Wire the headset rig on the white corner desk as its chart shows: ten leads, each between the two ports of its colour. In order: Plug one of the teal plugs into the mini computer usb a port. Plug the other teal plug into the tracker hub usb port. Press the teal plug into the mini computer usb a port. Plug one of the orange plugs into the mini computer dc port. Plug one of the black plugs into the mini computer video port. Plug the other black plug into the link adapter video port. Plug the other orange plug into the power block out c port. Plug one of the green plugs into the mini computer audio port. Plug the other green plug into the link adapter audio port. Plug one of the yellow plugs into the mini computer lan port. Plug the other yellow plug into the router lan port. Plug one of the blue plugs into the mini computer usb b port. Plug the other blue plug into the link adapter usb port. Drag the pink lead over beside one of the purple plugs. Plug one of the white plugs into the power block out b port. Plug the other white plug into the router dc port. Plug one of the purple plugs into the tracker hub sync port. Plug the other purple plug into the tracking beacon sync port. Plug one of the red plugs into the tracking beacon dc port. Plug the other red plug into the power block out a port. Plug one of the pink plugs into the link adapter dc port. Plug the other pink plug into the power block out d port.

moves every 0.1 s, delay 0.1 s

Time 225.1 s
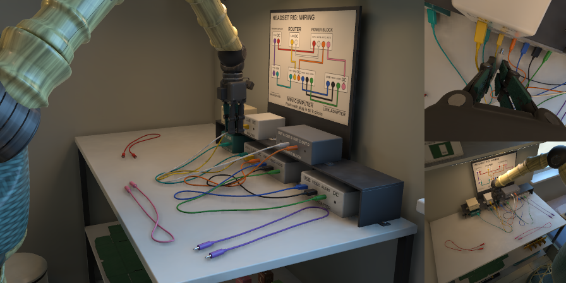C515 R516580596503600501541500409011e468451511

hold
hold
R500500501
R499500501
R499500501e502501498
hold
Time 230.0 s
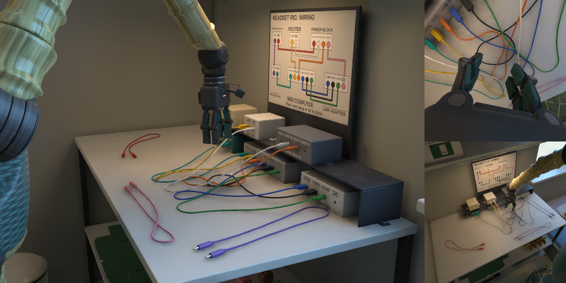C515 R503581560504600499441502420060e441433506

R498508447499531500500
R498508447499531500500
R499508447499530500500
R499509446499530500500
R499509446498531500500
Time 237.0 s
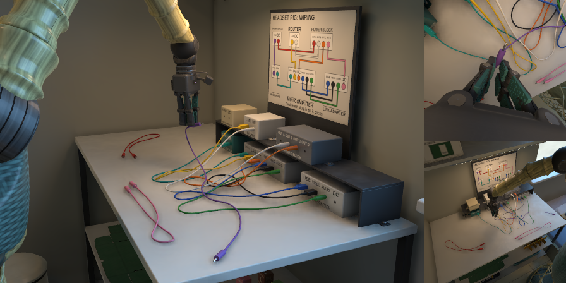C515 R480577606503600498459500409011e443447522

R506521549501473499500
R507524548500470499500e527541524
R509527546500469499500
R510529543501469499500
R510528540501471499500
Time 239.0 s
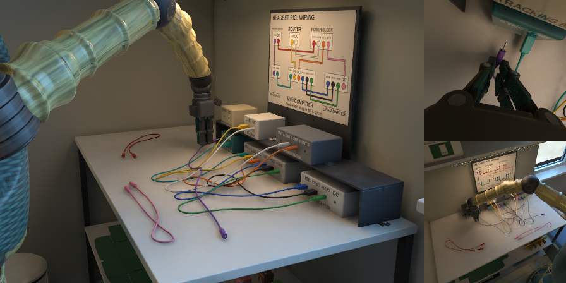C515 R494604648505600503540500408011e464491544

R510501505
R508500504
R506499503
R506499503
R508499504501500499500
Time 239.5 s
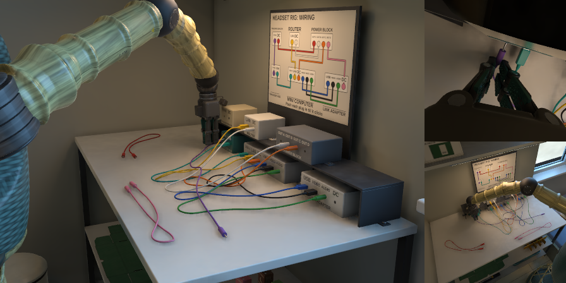C515 R497604650505600502539500408011e465496545

R511499504
R513498505
hold
hold
hold
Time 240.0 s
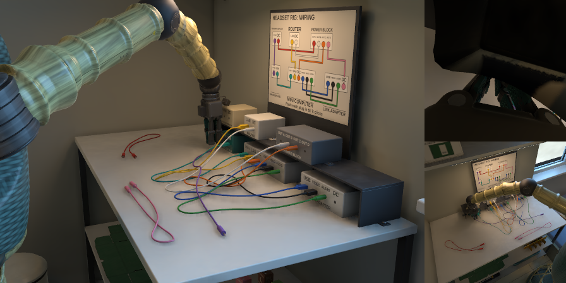C515 R500604651506600503539501408011e465497545

hold
hold
R500500500
R498501499
hold
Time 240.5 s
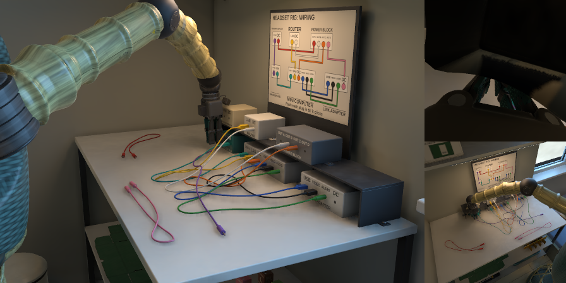C515 R501604651506600504539501408011e465496545

hold
R498499500
R499499500
hold
hold
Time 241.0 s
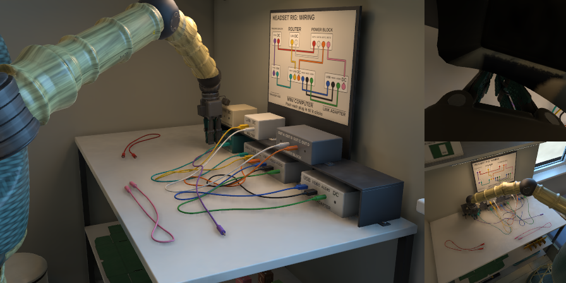C515 R500604651506600503539500408011e465497545

hold
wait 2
R489498495
R478496490500499499500e492477495
R469495487500499498500e488472494
R466497487500499499500
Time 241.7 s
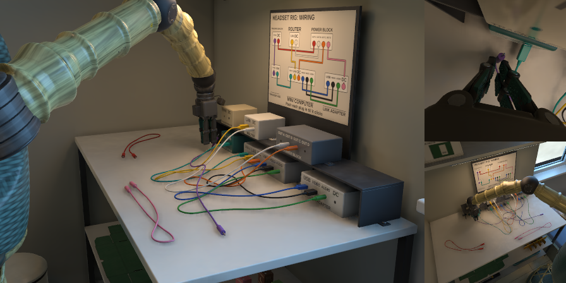C515 R492603648507600503540500408011e462489543

R465499486
R465500486500500500500e487478495
R469502488500500499500e495485494
R477505492e498493497
R497510500
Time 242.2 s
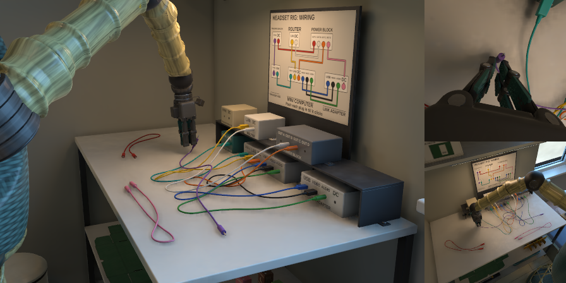C515 R476604641509600504541500409011e457479541

R513513506
R519514508
R519512508
R515509507
R512506505
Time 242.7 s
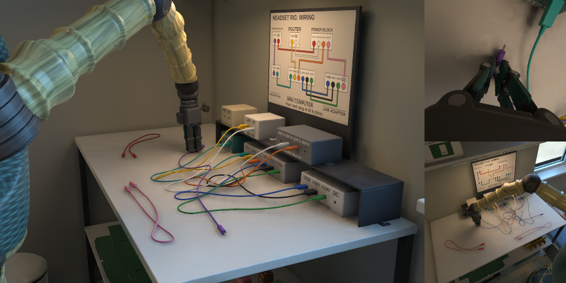C515 R483610645508600503541500409011e461488543

R507503503
hold
hold
hold
R501502499500500499512
hold
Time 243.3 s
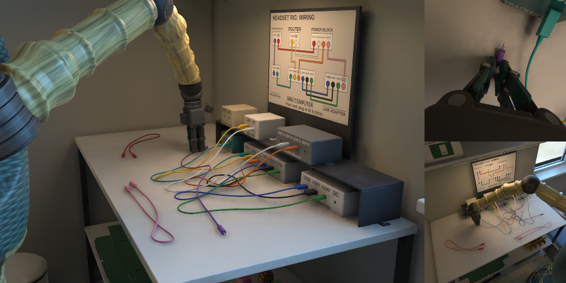C515 R485610646508600503540500409011e462489543

R500502500
hold
hold
hold
R499499500500498500504
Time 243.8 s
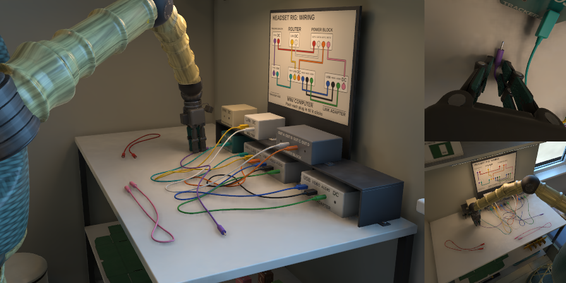C515 R485610646508600503540500409022e461489544

R499496500500495500500
R500496499501493500500
R500497498501492500500
R500500497500492500500
R500502498500493500500
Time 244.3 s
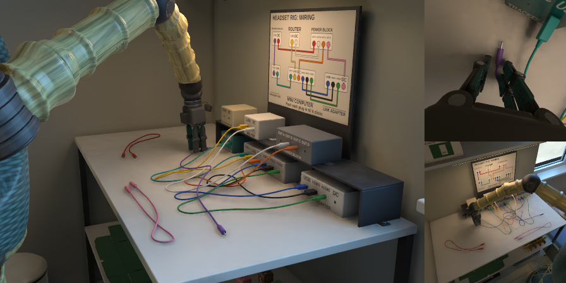C515 R485609645508600505550500414027e463488542

R499504499
R499505499
hold
hold
hold
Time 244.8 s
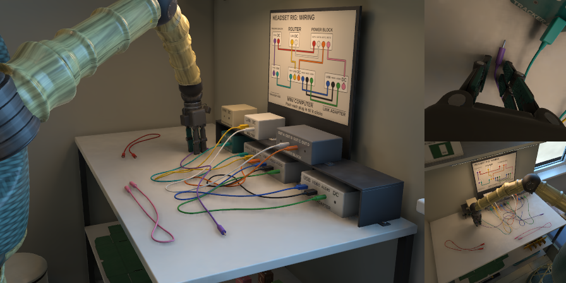C515 R485611645508600505554500416027e464488542

R502500501
R503500502
hold
hold
R500499500
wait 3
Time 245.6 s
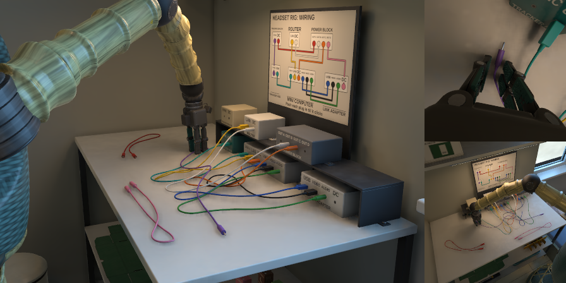C515 R486610645508600505554500416027e464489542

R500500500500500500473
hold
hold
hold
R501495500500502500500
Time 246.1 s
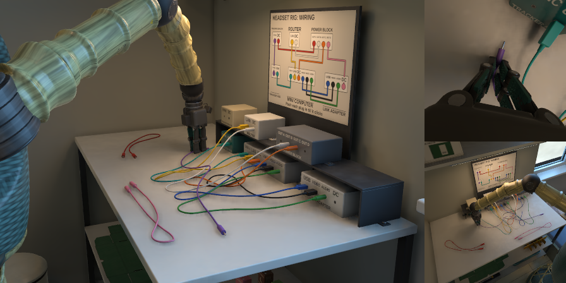C515 R486610645508600505554500416011e464489542

R504486501500507500500
R509481502500510500500e500495498
R513484502500510500500e503499498
R513491501499507500500
R507497501500503500500
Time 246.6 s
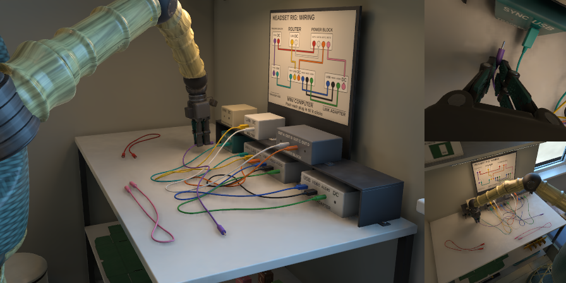C515 R491604646508600504541500409011e465487541

R501499501500501500500
hold
hold
hold
R505501504
R511502508
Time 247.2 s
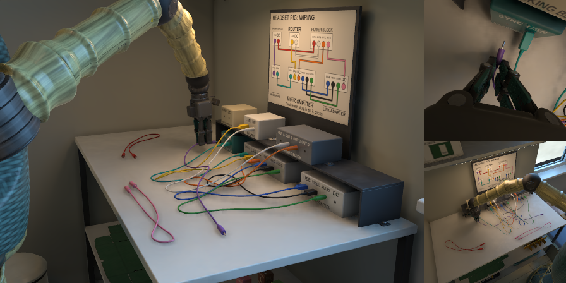C515 R492603646508600503541500409011e465489542

R513502508
R511501506
R508499504
R507500503
R507500503
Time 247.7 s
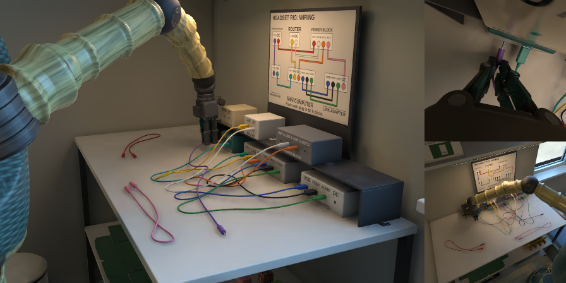C515 R497604650508600503541500409011e467494543

R508500504
R509500504501500500500
R508500504
R508500503
hold
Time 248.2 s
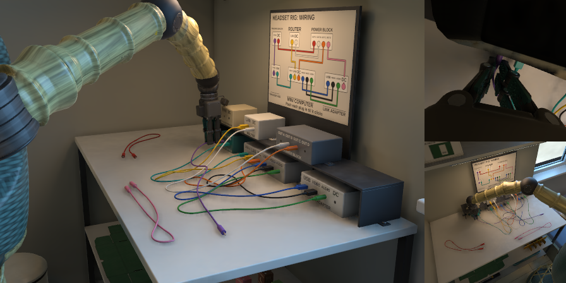C515 R500604651507600503540500408010e468497543

hold
R501500500
R498500499
hold
hold
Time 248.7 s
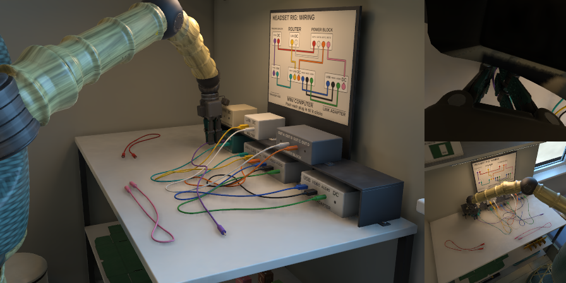C515 R500604651508600504540501409010e468496543

R498499500499500500510
hold
hold
R498500500
R498499500
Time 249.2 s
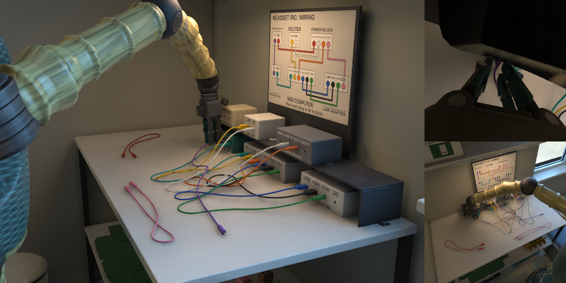C515 R500604651508600503540500409021e467496544

R497489497500501500500
R493478495500502500500
R485469490500505500500
R478466485500509501500e490461487
R475463479500513501500e487454482
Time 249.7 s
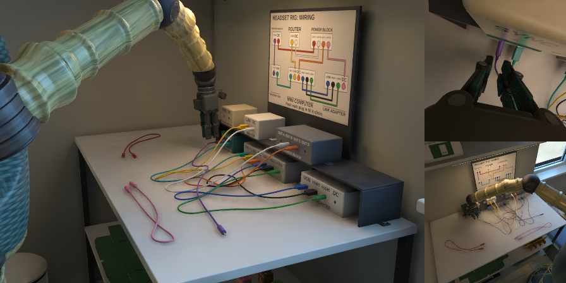C515 R495595648508600503535500406021e464483539

R477464471500515501500e484452479
R482471461500517501500e485452475
R489479453499518501540e489455471
R497488447499517502500e493460470
R501494445499516502500e495465471
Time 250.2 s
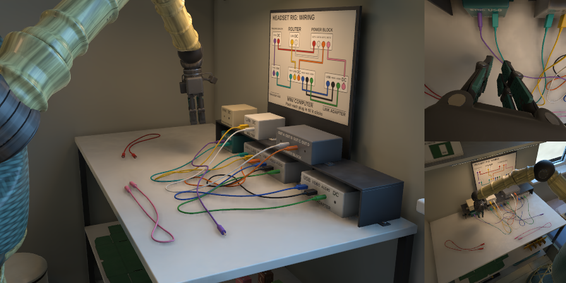C515 R486580628508600502507501400033e457458526

R504498445499515501500e497469471
R506500445499515501500
R507502445500515501500
R507503445500515501500
R506503445499514501500
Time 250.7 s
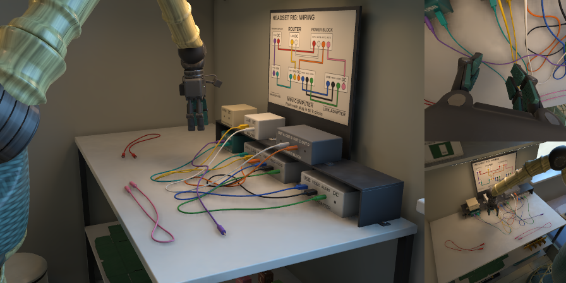C515 R489580599506600500479502402061e454443511

R507502445499514501500
R507502445499514501500e500482474
R507502445500515501500
R507503446500515501500
R507503446499514501500
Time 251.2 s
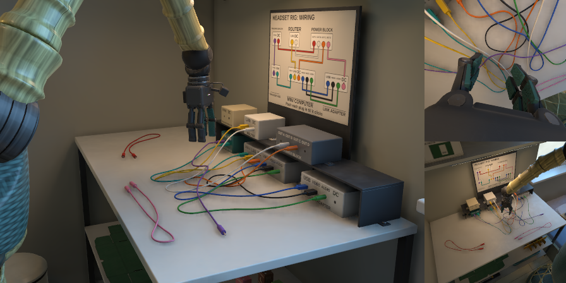C515 R493581569505600499453502412061e454433497

R506502446499514500500
R506502446500514500500e499487476
R506504446500514501500e502489475
R507505446500514501500e502491477
R507507447499514500500e501493480
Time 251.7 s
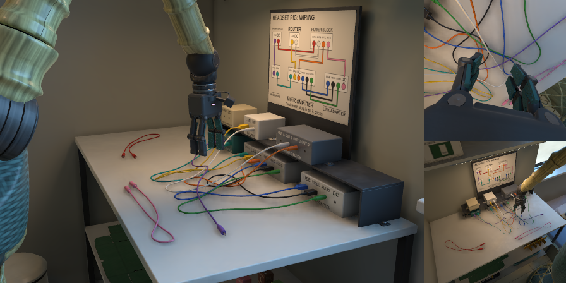C515 R496583540503600499432501427061e454427483

R506509447499515500500e503495483
R506512447500515500500
R507515448500514500500
R506518449500514500500
R505520450500515500500
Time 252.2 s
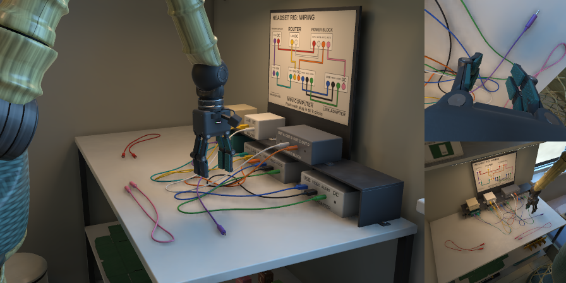C515 R500589511502600499415501448061e459425474

R505520454499514500500
R505520460499512500500
R504516470500509500500
R502512479500506500500
R501506489
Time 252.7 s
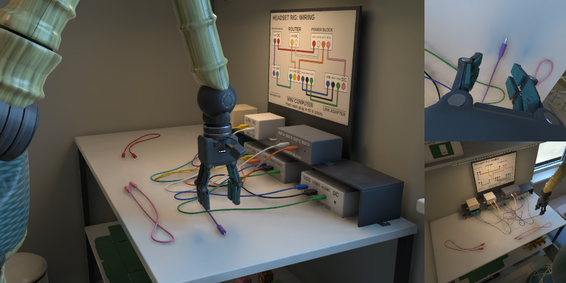C515 R503599491501600499405501468061e468429470

R500502497
hold
hold
R498510500500500500463
R497521500500499500500
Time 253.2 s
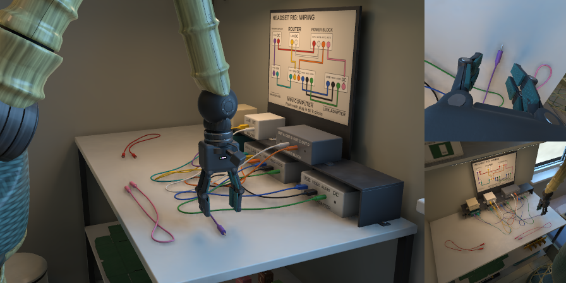C515 R503601489501600499405501469061e469430471

R498523500
R499519500
R499512500
R499508500
hold
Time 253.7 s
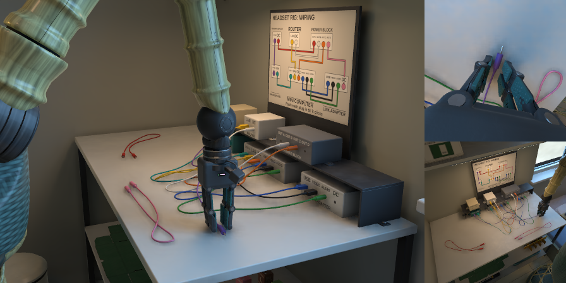C515 R502611489501600499405500468024e477437476

R500501500
hold
hold
R500501500499500499477
hold
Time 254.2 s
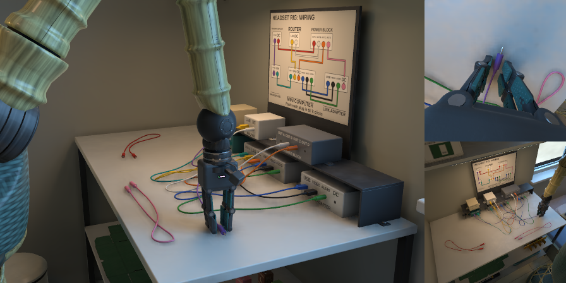C515 R502611489501600499405500468024e477436476

hold
R500500500500500500500
R500494500
R500482501
R498470507500497500500e477479485
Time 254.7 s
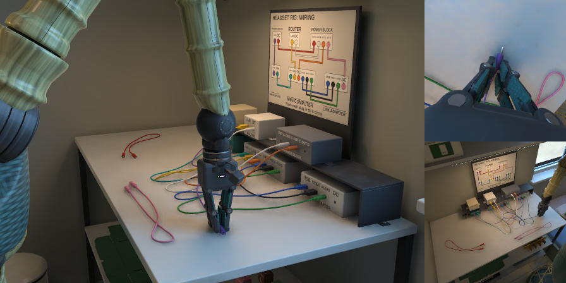C515 R502610489501600499405501468011e474434475

R495465515500494500500e472478485
R494466526500489500500
R493469538500484501500
R492471546500481501500
R491472548500480500500
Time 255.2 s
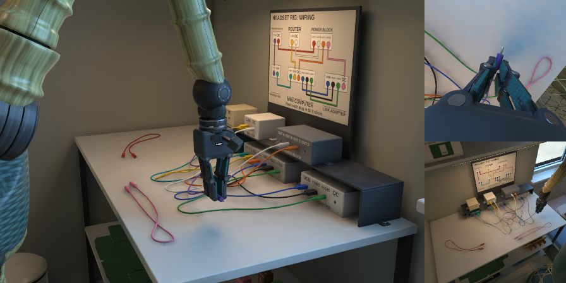C515 R500592502502600499413501450011e459424471

R490475550500481500500
R489478551500483501500e493498502
R488482552501484501500
R488485552501485501500
R487487553501486501500
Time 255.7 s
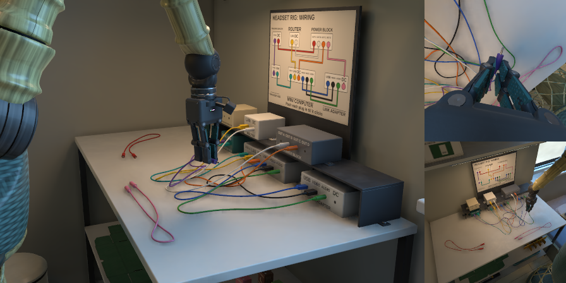C515 R494580529502600499434501425011e452423475

R486489555501486501500
R486492555501487500500e501508520
R487493554500489500500
R486494554500489500500
R486495554501489500500
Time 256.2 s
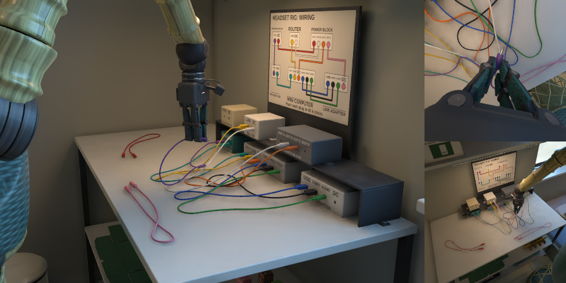C515 R486574558502600499454500411011e450427488

R486496554501490501500e504513524
R487496554501490501500e505515525
R488496554501489500500e504516526
R489497555501488500500
R491498555501487500500
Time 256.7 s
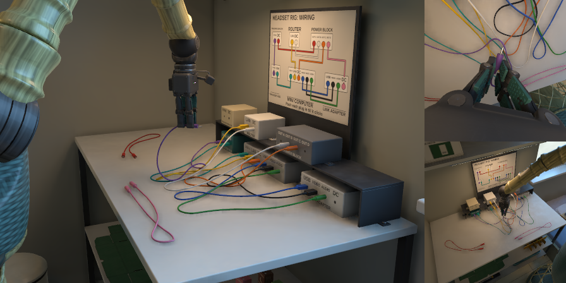C515 R479572587501600499473500404011e452436503

R495499555501486500500
R499500556500485500500
R502502556500483500500
R508505554501482500500e519536529
R514506553501480500500
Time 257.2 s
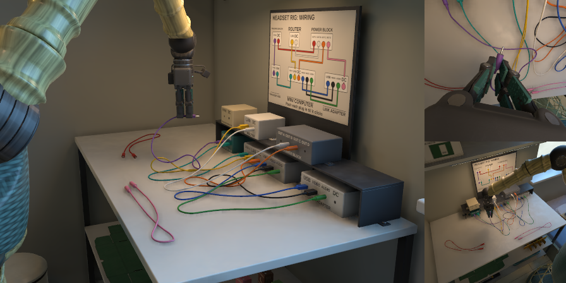C515 R477572617501600499501499400011e457452520

R519508551501479500500
R520509549501479500500
R520511542501482500500
R519513533501487500500
R519513523501492499500
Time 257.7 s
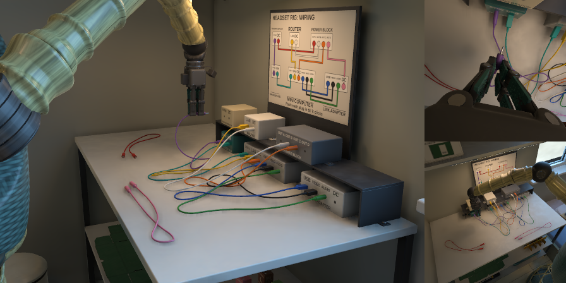C515 R487577643500600499536499407011e465476535

R520510514501496499500
R515506507
hold
R501500500
hold
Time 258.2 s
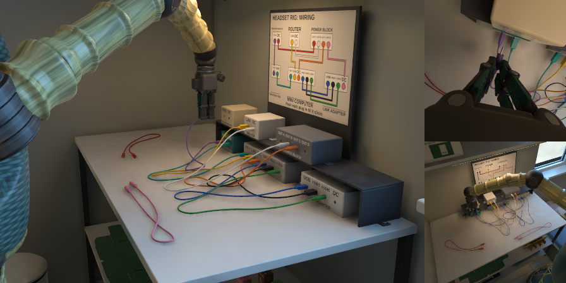C515 R494580648500600500541500409011e467483538

hold
R507501502500500499500
R512501505
R513501505500501499500
R511501504
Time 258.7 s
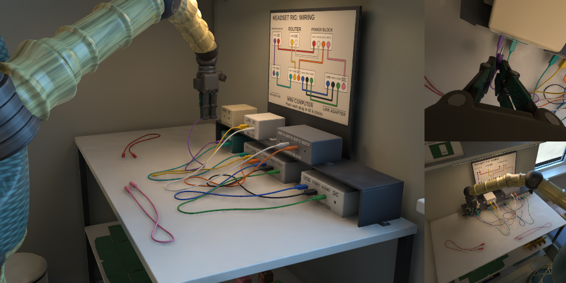C515 R497581650501600500541500409011e467486539

R508499503501500499500e505507502
R506499503
R507500503
R508499504
R508499504
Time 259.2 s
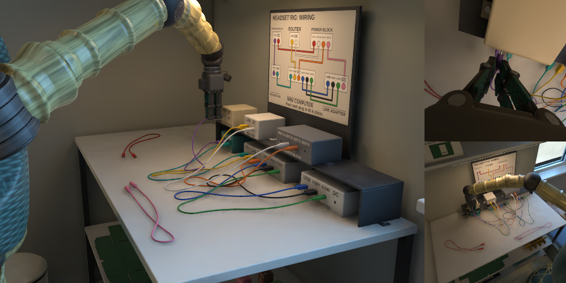C515 R501581651502600500540500408011e469490540

R508499504
hold
R506500503
hold
hold
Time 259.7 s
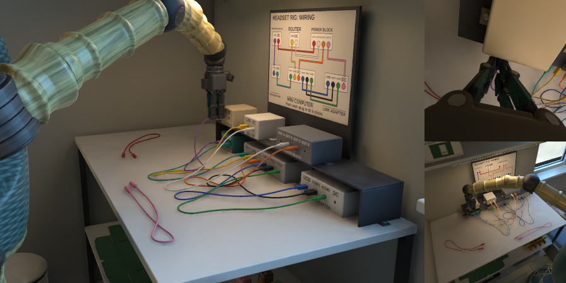C515 R503581652501600500540500408011e469492541

R501499501
R499499500
hold
R499499500
hold
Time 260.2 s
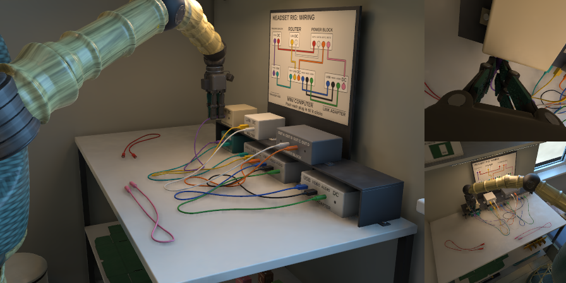C515 R502581652502600501540500408011e469491540

R498499501
R498499501500500500510
hold
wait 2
R500499498
R496491497500501500500
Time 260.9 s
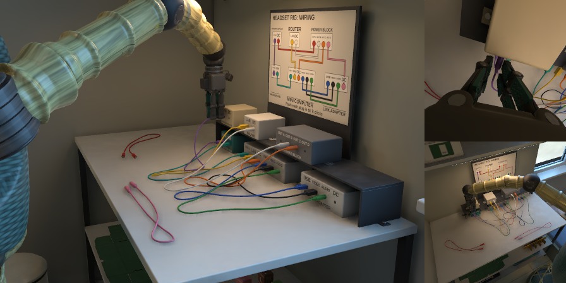C515 R502581652502600501540500408021e469491540

R489483496500503500500
R476485493500511500500
R464495490500520500500
R456501489500526500500
R452503489500528500500e472471497
